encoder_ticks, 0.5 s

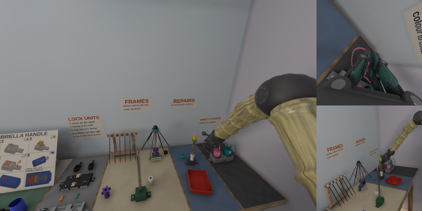R joints 126 -6 7 86 -2 6 129, 1003 -61 131, 70 14 -70, 65 -54 54, 10. Torso joints 660. Base. Camera 137 35 707, 87 36 -33, 38 -92 0
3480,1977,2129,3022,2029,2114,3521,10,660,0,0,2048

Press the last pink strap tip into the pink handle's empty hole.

3496,2009,2151,3132,2082,2382,3613,0,659,0,0,2048
